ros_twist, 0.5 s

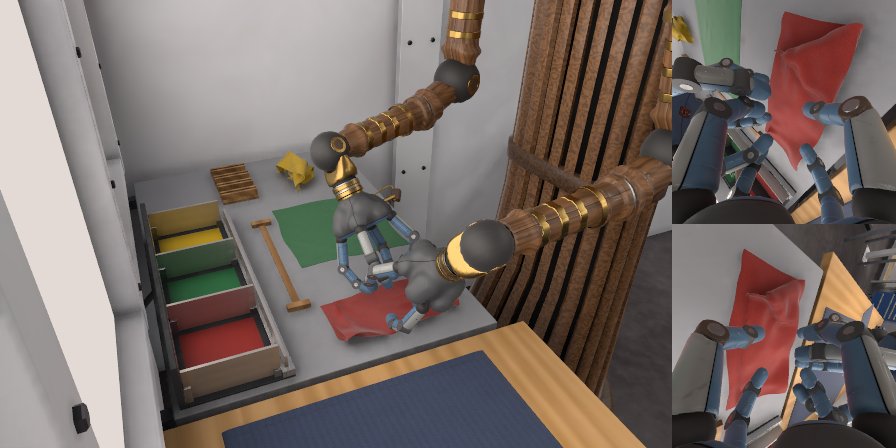R 468 49 71, -12 64 -76, 59 66 46, 80, tips 0 -50 179, 50 0 179, 0 50 179, -50 0 179. L 484 103 70, 12 -65 -75, -80 39 -46, 79, tips 0 50 179, 50 0 179, 0 -49 179, -49 0 179. Base. Camera 993 817 794, -39 -74 -54, -88 48 -2

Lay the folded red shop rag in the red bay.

right_twist: {linear: {x: 0.000, y: 0.002, z: -0.008}, angular: {x: 0.00, y: 0.00, z: 0.02}}
right_gripper: {position: 0.080}
right_thumb: {thumb_x: 0.000, thumb_y: 0.000, thumb_z: 0.000}
right_index: {index_x: 0.000, index_y: 0.000, index_z: 0.000}
right_middle: {middle_x: 0.000, middle_y: 0.000, middle_z: 0.000}
right_ring: {ring_x: 0.000, ring_y: 0.000, ring_z: 0.000}
left_twist: {linear: {x: -0.001, y: -0.004, z: -0.008}, angular: {x: 0.00, y: 0.00, z: 0.01}}
left_gripper: {position: 0.079}
left_thumb: {thumb_x: 0.000, thumb_y: 0.000, thumb_z: 0.000}
left_index: {index_x: 0.000, index_y: 0.000, index_z: 0.000}
left_middle: {middle_x: 0.000, middle_y: 0.000, middle_z: 0.000}
left_ring: {ring_x: 0.000, ring_y: 0.000, ring_z: 0.000}
cmd_vel: {linear: {x: 0.000, y: 0.000}, angular: {z: 0.000}}
